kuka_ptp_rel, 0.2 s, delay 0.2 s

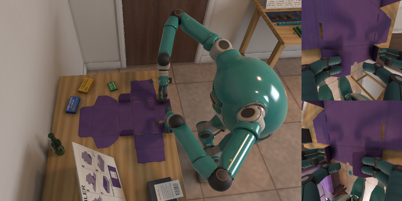R joints 121 80 -96 127 109 -36 153, 430 -64 55, 4 61 -79, 0 -79 -61, 45, tips 0 -32 130, 12 30 131, -12 29 132. L joints 91 75 -59 126 -80 54 -21, 430 62 54, 2 -61 -79, 0 -79 61, 44, tips 0 32 129, 12 -30 131, -12 -29 132. Torso joints 358. Base. Camera 639 790 1172, -10 -61 -79, -99 12 3

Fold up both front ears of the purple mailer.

R: PTP_REL {A1 -1.24, A2 -1.00, A3 -0.42, A4 -0.34, A5 -1.14, A6 1.90, A7 0.11}
R: GRIP(46.7)
L: PTP_REL {A1 -0.83, A2 -0.92, A3 -0.51, A4 -0.49, A5 -0.89, A6 -0.94, A7 -0.21}
L: GRIP(46.4)
